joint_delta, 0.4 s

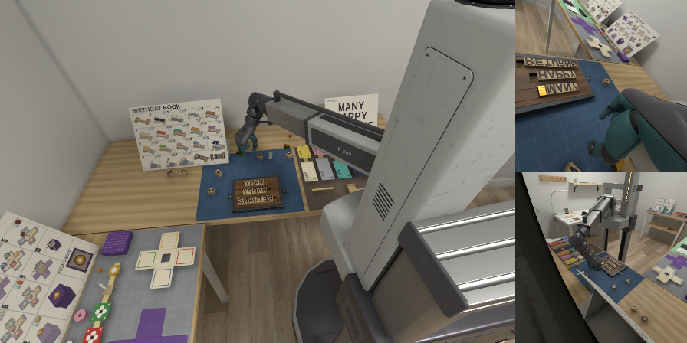R joints -26 81 200 33 -86 -94, 582 374 85, -2 -8 -100, -47 88 -6, 20, tips 15 20 122, 15 75 123, 7 36 87, -9 32 78, -18 32 71. Torso joints 692. Base. Camera -271 419 848, 69 -6 -72, -17 -98 -8

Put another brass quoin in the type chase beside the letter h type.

R511487516512713801501t500500500i500500500m500500500r500500500l501501500 B500500500
